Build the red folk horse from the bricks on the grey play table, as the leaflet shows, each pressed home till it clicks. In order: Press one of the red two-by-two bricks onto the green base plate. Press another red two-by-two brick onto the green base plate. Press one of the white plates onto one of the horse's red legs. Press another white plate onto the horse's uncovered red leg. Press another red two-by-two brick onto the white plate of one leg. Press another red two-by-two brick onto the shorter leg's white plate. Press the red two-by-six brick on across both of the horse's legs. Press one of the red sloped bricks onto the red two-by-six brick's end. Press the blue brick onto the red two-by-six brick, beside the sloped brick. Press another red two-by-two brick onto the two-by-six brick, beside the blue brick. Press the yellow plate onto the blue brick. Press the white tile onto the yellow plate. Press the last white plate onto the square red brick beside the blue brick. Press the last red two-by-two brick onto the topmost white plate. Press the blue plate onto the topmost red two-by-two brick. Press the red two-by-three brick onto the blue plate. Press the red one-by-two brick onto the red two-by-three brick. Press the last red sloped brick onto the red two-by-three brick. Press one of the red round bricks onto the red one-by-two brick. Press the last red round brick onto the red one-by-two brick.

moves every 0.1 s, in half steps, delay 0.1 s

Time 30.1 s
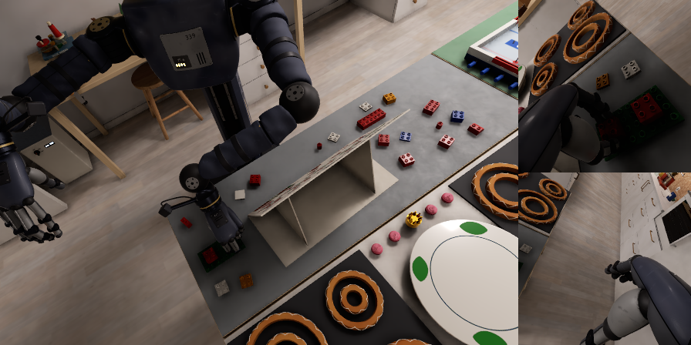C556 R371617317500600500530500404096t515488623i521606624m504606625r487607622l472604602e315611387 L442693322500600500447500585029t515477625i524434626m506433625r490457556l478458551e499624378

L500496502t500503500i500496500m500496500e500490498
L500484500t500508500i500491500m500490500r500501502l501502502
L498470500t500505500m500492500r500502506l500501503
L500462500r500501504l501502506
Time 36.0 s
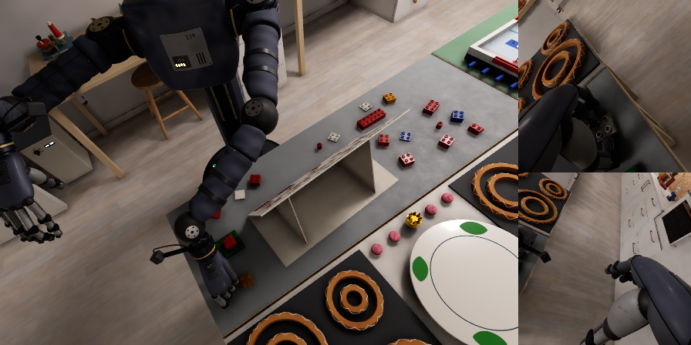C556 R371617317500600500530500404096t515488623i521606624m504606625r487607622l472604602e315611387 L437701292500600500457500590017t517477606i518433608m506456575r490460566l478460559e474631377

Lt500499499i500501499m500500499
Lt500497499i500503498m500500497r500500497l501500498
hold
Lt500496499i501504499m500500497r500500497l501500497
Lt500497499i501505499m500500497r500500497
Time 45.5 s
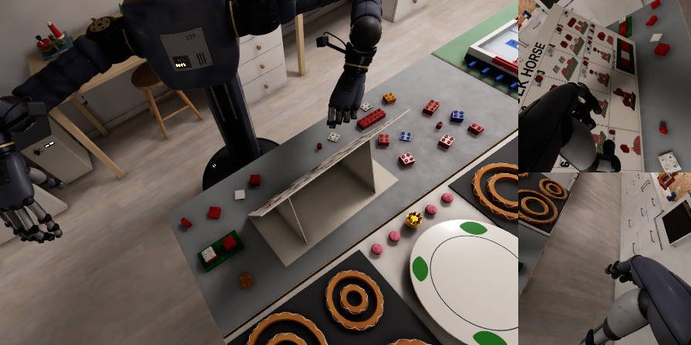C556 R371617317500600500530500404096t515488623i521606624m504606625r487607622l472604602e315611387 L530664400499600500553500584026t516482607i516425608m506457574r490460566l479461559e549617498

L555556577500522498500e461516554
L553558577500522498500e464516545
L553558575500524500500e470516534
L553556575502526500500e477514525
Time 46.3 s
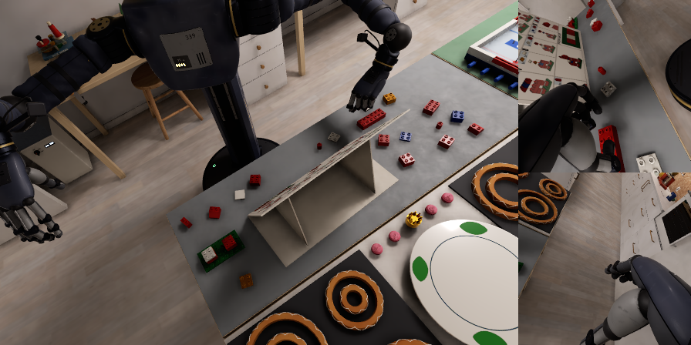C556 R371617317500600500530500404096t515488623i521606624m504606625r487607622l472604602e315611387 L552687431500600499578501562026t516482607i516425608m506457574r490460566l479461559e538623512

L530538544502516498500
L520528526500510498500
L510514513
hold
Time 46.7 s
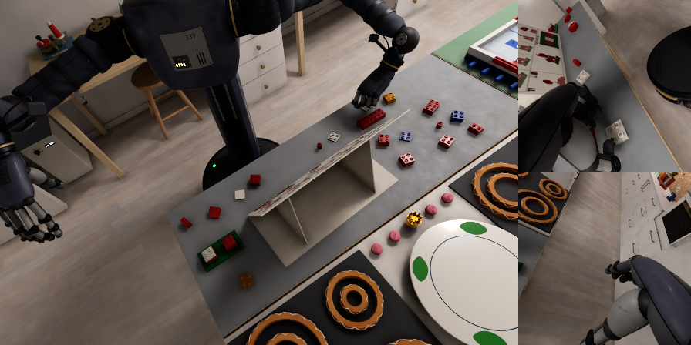C556 R371617317500600500530500404096t515488623i521606624m504606625r487607622l472604602e315611387 L558695440500600499584500554026t516482607i516425608m506457574r490460566l479461559e538624511

hold
hold
L500510502
L500522502
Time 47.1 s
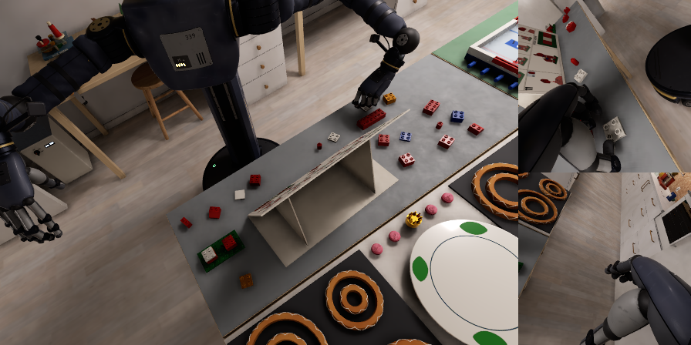C556 R371617317500600500530500404096t515488623i521606624m504606625r487607622l472604602e315611387 L558696440500600500584500554026t516482607i516425608m506457574r490460566l479461559e538625511

L500524502
L500522500
L500516500
L500510500
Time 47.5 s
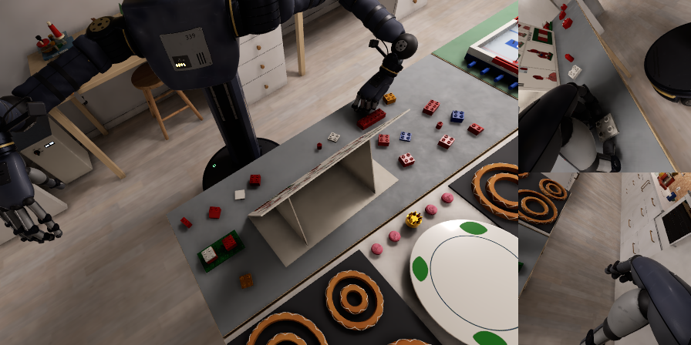C556 R371617317500600500530500404096t515488623i521606624m504606625r487607622l472604602e315611387 L558701440500600500584500554026t516482607i516425608m506457574r490460566l479461559e539626510

L500506500
Le498506500
hold
hold
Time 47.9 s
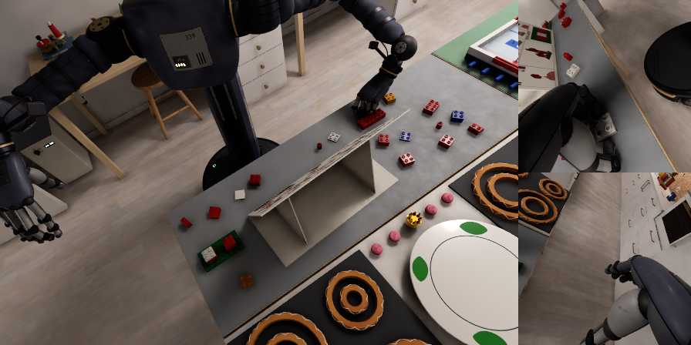C556 R371617317500600500530500404096t515488623i521606624m504606625r487607622l472604602e315611387 L558701440500600500584500554026t516482607i516425608m506457574r490460566l479461559e538627510

Lt500496500i500504500
Lt501495500i501505500
Li501505500
Lt500498500i500505500
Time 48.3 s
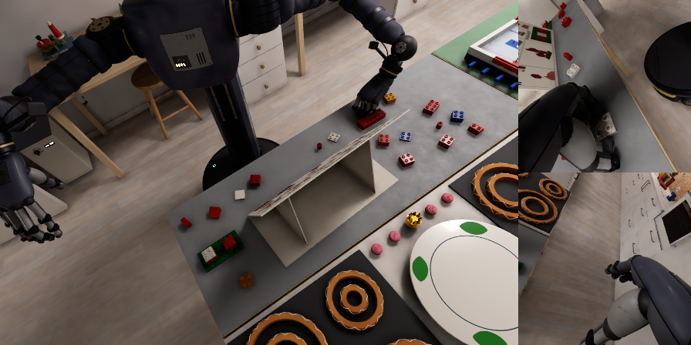C556 R371617317500600500530500404096t515488623i521606624m504606625r487607622l472604602e315611387 L558702440500600500584500554019t517478607i517430608m506457574r490460566l479461559e538627510

Lt500499500i501505500
Lt500498500i500505500
Lt500499500i500501500
Lt500499499i500502499m500500499
Lt500497498i501503498m500500497r500500497l501500497
hold
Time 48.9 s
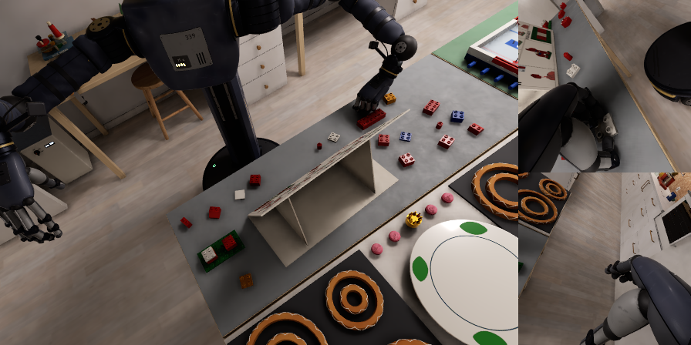C556 R371617317500600500530500404096t515488623i521606624m504606625r487607622l472604602e315611387 L558701440500600500584500554016t517476606i517433608m506457573r490460566l479461559e538627510

Lt500496499i500505499m500500497
Li500505499m500500497r500500497l500500498
Lm500500497l500500498
Li501505498m500500497r500500497l500500498
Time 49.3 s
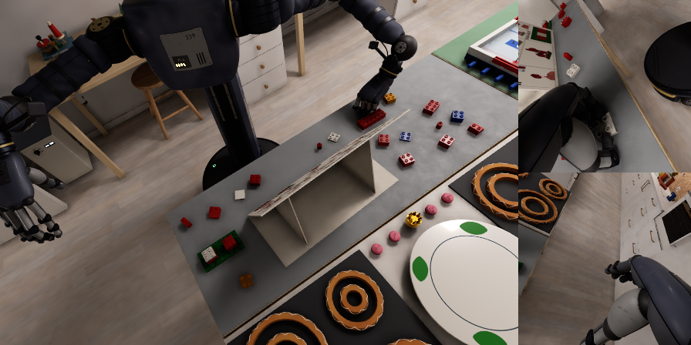C556 R371617317500600500530500404096t515488623i521606624m504606625r487607622l472604602e315611387 L558701440500600500584500554015t517475607i517433608m506457569r491460561l479461555e538627510

Lm500500497r499500497l500499498
L500500500
Lt500498499m500499498r500499498l500499498
L500498500
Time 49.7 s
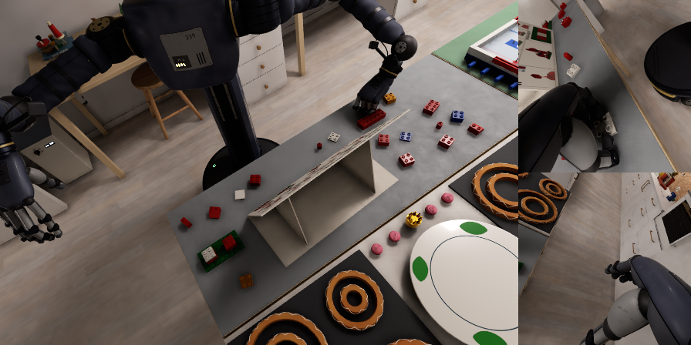C556 R371617317500600500530500404096t515488623i521606624m504606625r487607622l472604602e315611387 L558701440500600500584500554015t517475607i517433608m506456566r490460559l479460553e538627510

L500494500
L500488498m500500499r499498499l500499500
L495474495500498500500
L488462484500492500500
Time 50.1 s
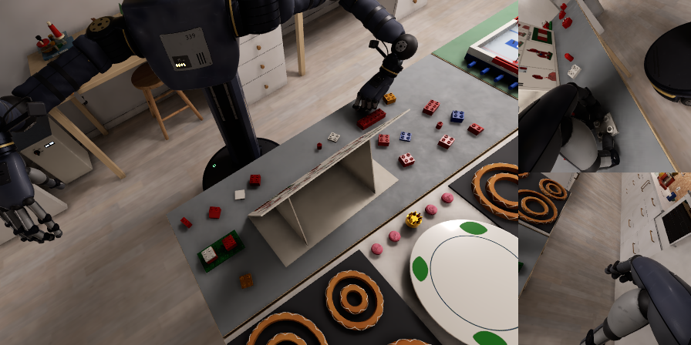C556 R371617317500600500530500404096t515488623i521606624m504606625r487607622l472604602e315611387 L558699440500600500584500554016t517475607i517433608m506456565r490458557l478459552e538626511

L468452462500484500500
L453448440500476500500
L443448427500474500500e504494497
L441450423500474502500
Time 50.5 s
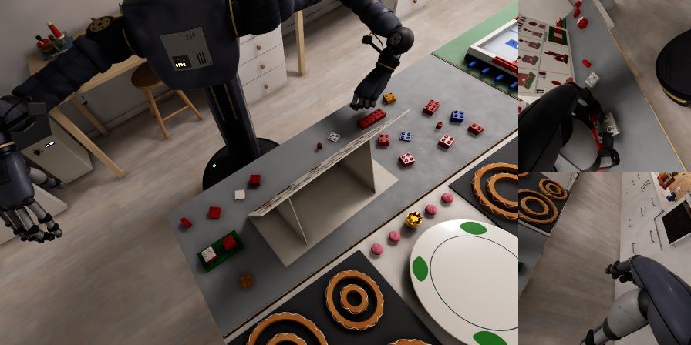C556 R371617317500600500530500404096t515488623i521606624m504606625r487607622l472604602e315611387 L550689430501600500576500565016t517475607i517433608m506456564r490457557l478459552e538623512

L441454423500476502500
L439456424500478500500
L439456422498480500500e531488461
L437456422498484500500e536492453
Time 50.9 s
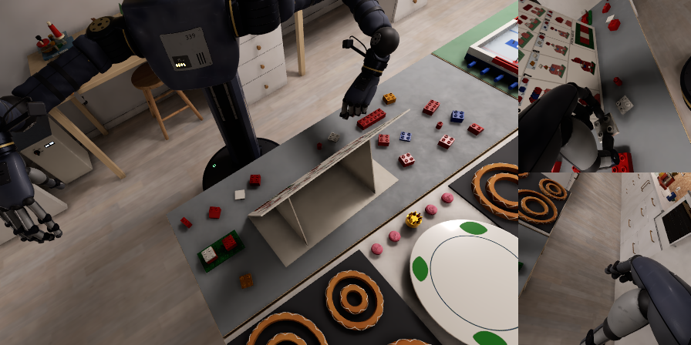C556 R371617317500600500530500404096t515488623i521606624m504606625r487607622l472604602e315611387 L535677411500600500562499578016t517475607i517433608m506456564r490457557l478459552e544620505

L435458422498488500500e540490442
L431462425500490502500
L429466427500492502500
L425470428
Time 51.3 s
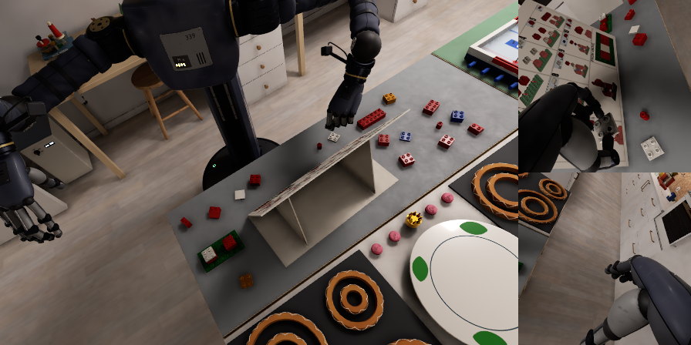C556 R371617317500600500530500404096t515488623i521606624m504606625r487607622l472604602e315611387 L522670396500600500557500582016t517475607i517433608m506456564r490457557l478459552e554616489

L422472430498498500500
L420474430
L418476433
L416480435500498500500
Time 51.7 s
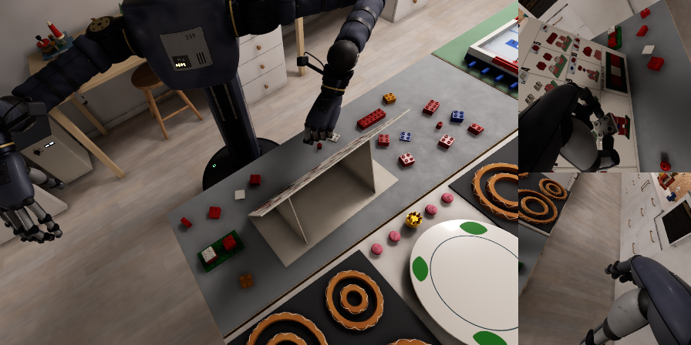C556 R371617317500600500530500404096t515488623i521606624m504606625r487607622l472604602e315611387 L505664381500600500556500583016t517475607i517433608m506456564r490457557l478459552e561611465

L413484437
L411486440500496502500
L411488440498492502500e477470376
L411492440498490500500
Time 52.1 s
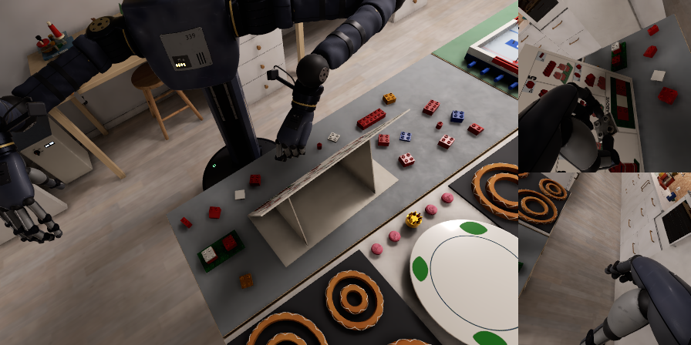C556 R371617317500600500530500404096t515488623i521606624m504606625r487607622l472604602e315611387 L486660367500600501554500584016t517475607i517433608m506456564r490457557l478459552e558605437

L413492439498486500500
L413494437500482500500
L414494433500478500500
L418498431498472500500e420484392
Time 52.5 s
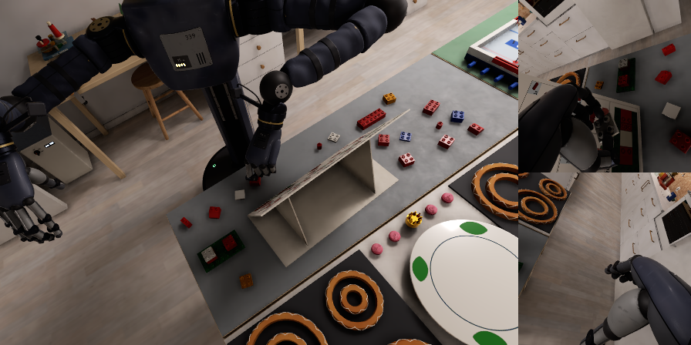C556 R371617317500600500530500404096t515488623i521606624m504606625r487607622l472604602e315611387 L464659351500600501542499591016t517475607i517433608m506456564r490457557l478459552e546601410

L423500428498468500500e418486404
L431502427498464500500e415494415
L442510429498462502500e415502427
L454520434498462500500
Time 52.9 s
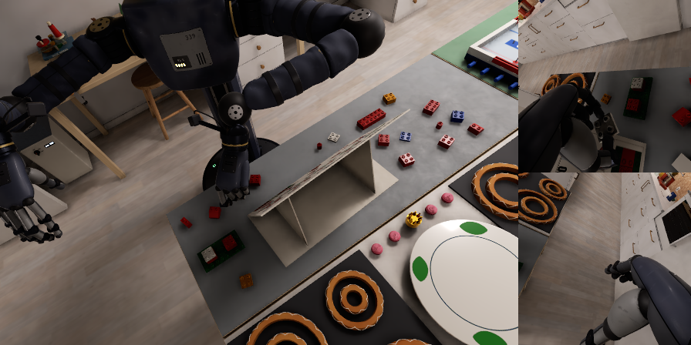C556 R371617317500600500530500404096t515488623i521606624m504606625r487607622l472604602e315611387 L450659337500600500521500598016t517475607i517433608m506456564r490457557l478459552e528599391

L466534444500462500500
L473544453500462500500
L481554464498464500500
L487562478498464500500
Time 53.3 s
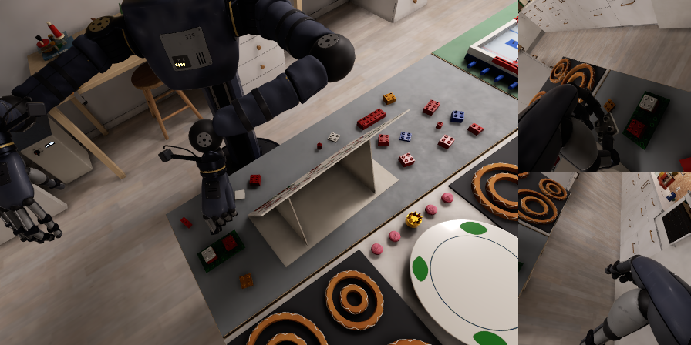C556 R371617317500600500530500404096t515488623i521606624m504606625r487607622l472604602e315611387 L443667325500600500492500600016t517475607i517433608m506456564r490457557l478459552e513605382

L492564487500462500500e451534479
Re500500500 L495562493500462500500e453532482
L498562498498462498500e456536486
L500560502498464498500
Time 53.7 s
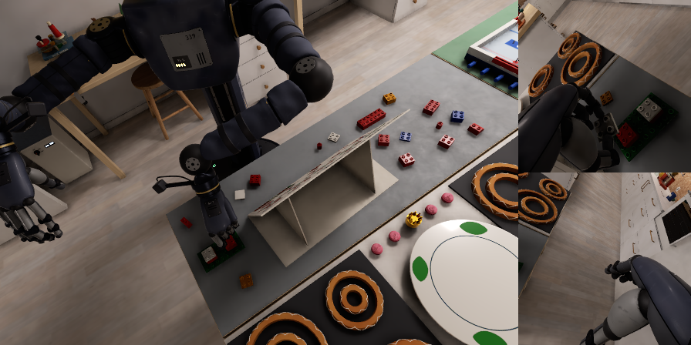C556 R371617317500600500530500404096t515488623i521606624m504606625r487607622l472604602e315611387 L441683322500600500461500592016t517475607i517433608m506456564r490457557l478459552e503613378

L502548502500472500500
L502534500500482500500
L500518500500492500500
L500510500
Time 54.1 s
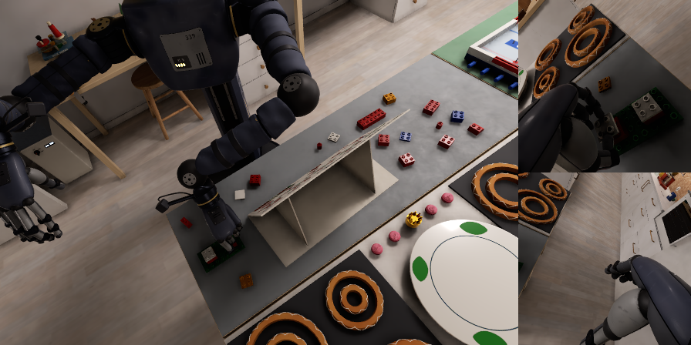C556 R371617317500600500530500404096t515488623i521606624m504606625r487607622l472604602e315611387 L441691322500600500447500585016t517475607i517433608m506456564r490457557l478459552e498618377

L500504500
hold
hold
L500500500
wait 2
L502504502503500504500
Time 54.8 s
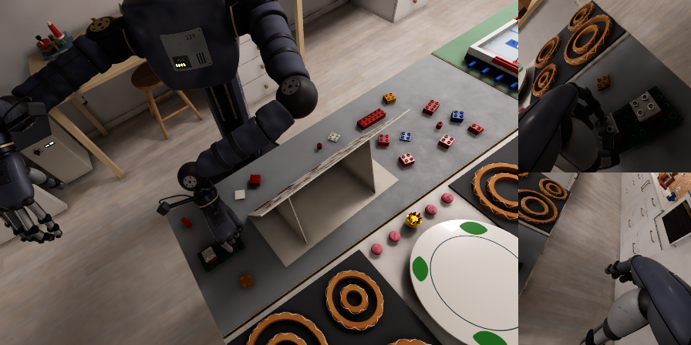C556 R371617317500600500530500404096t515488623i521606624m504606625r487607622l472604602e315611387 L441692322500600500447500585016t517475607i517433608m506456564r490457557l478459552e498619377

L502508500505498509500
L504506499505498507500
L502502500503500504500
L500502500502500502500
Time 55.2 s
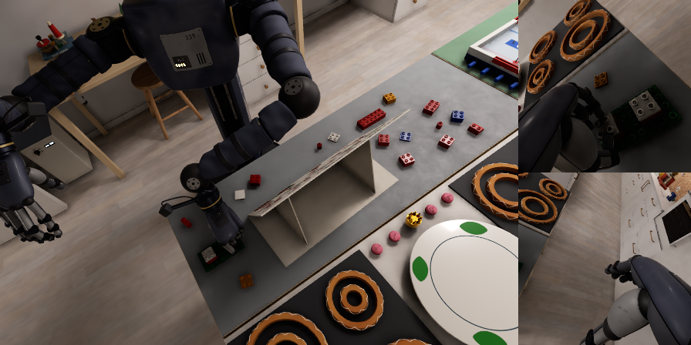C556 R371617317500600500530500404096t515488623i521606624m504606625r487607622l472604602e315611387 L442693322496600503447495585016t517475607i517433608m506456564r490457557l478459552e500620377

L500506500
L500508500
L500508502
L500508502
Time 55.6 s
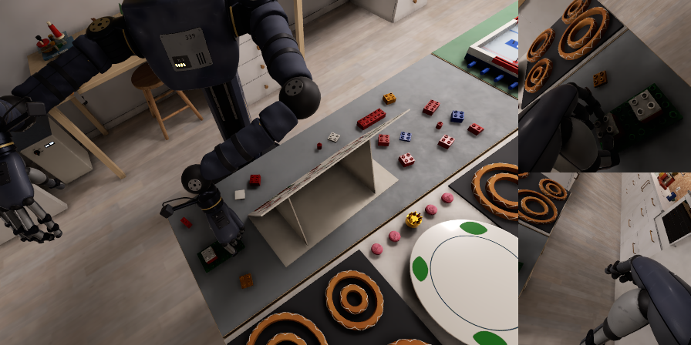C556 R371617317500600500530500404096t515488623i521606624m504606625r487607622l472604602e315611387 L442694322495600503447495584016t517475607i517433608m506456564r490457557l478459552e500620377

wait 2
L500504500t499498499i501504499
L500502500t500499500i500501500
Lt500501500i500499500
L500500500t500503500i500498500
Lt500504500i500496500
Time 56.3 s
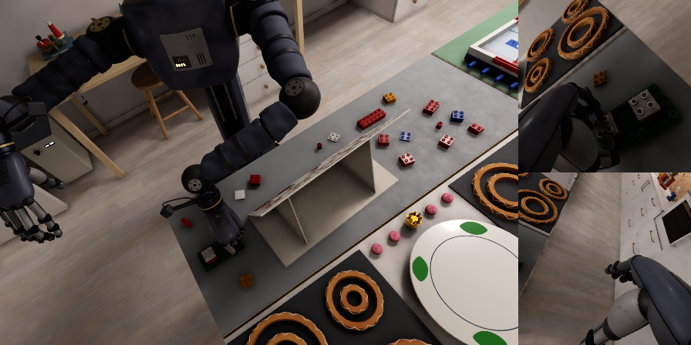C556 R371617317500600500530500404096t515488623i521606624m504606625r487607622l472604602e315611387 L442694322495600504447494584017t517476606i517432608m506456564r490457557l478459552e500621377

L500494502t499505500i499495500
L497484506t499505500i499493500m500501504r500500502l501502502
L491476511498500498500m500500506r501503504l500501504
L479484525495500493500m500500506r501503504e487486496
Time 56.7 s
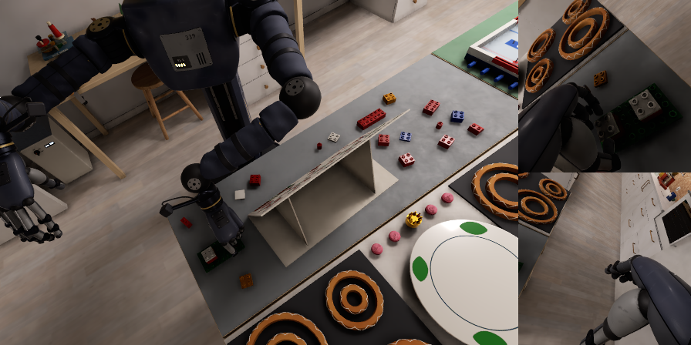C556 R371617317500600500530500404096t515488623i521606624m504606625r487607622l472604602e315611387 L441692323495600503447495584025t516481606i517425608m506456566r490458558l478460554e500619377

L471500536495500491500m500500506r500500502l500500503e475494493
L479518525r500500502e481504497
L493528509r500500502l500500502
L502532502m500500501r500500502
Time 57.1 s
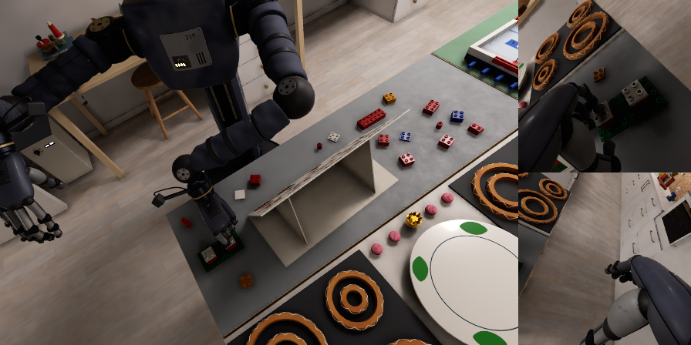C556 R371617317500600500530500404096t515488623i521606624m504606625r487607622l472604602e315611387 L437693328500600500447500585027t516482607i517424607m506457573r490459562l478460557e496619376

L503536504504500501500r500500502
L501536504i499499503r500500502l501500501
L499528504r500500502
L499510504506502501500i499499505
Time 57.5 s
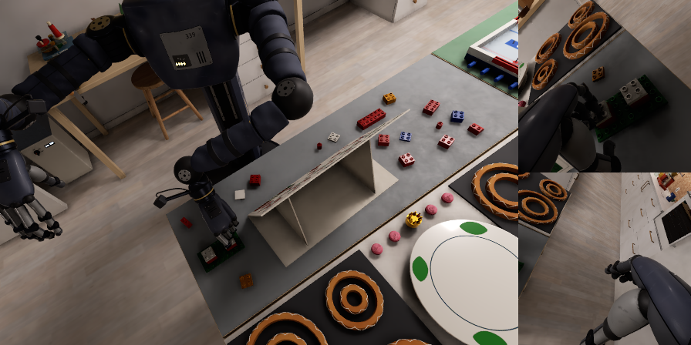C556 R371617318500600500530500404096t515488623i521606624m504606625r487607622l472604602e315611387 L437694328500600498446502584027t516482607i517424604m506457574r490460565l478460559e495620376

L501488504506502501500i499499506l500501501
L500468502i499499505
L502456500i500500501
L502470502i501501498
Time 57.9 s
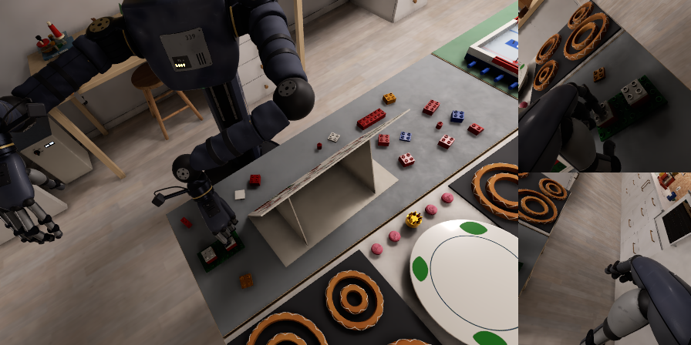C556 R371617317500600500530500404096t515488623i521606624m504606625r487607622l472604602e315611387 L437688328500600500447500585028t516482607i516423610m506457574r490460566l478461560e497617376

L500490500500500500500
Li500500498
hold
hold
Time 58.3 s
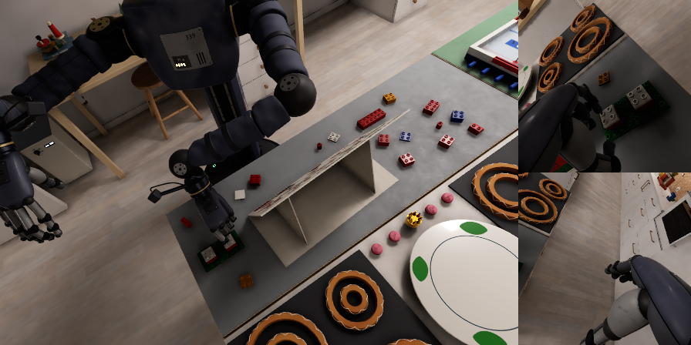C556 R371617317500600500530500404096t515488623i521606624m504606625r487607622l472604602e315611387 L437687328500600500447500585027t516482607i516423607m506457574r490460566l478461560e497617376

L500498502t500502504i500497506m500500505
Lt502509512i501488514m499495522
Lt501519516i503478516m499473543
Lt497524512i505477510m500448544
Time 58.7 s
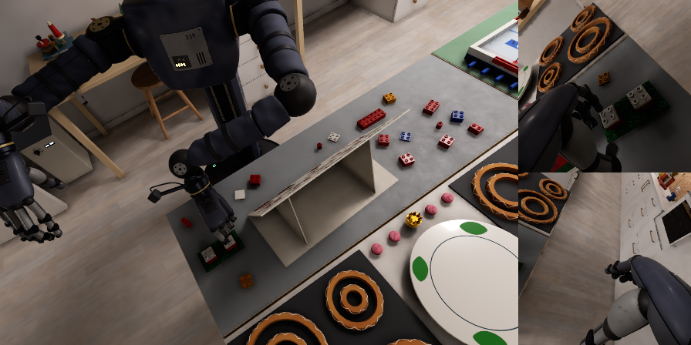C556 R371617317500600500530500404096t515488623i521606624m504606625r487607622l472604602e315611387 L437687328500600500447500585046t518492618i517410622m505451598r490460566l478461560e497617376

Lt499519505i505488504m501445527
Lt499511500i505497500m501466507
Lt500505499i503498499m501483500
Li502497499
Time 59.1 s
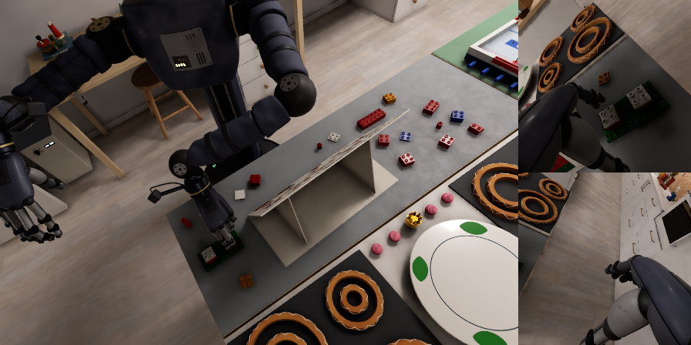C556 R371617317500600500530500404096t515488623i521606624m504606625r487607622l472604602e315611387 L437687328500600500447500585096t516512623i523399626m506396625r490460566l478461560e497617376

hold
hold
hold
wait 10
L500478500t500496501i500502500m500502500e500480498
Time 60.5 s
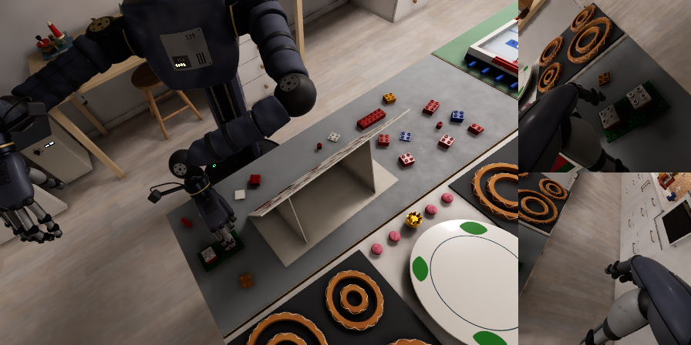C556 R371617317500600500530500404096t515488623i521606624m504606625r487607622l472604602e315611387 L437687328500600500447500585096t515512623i524395625m506394625r490460566l478461560e497617376

L500454500t500484502i500510501m500510500
L502426498500498500500t500483501i500511500m500512500
L503408495t500486500i500508499m500512500
L512400488500498500500t500489500i500508499m500512500e508444503
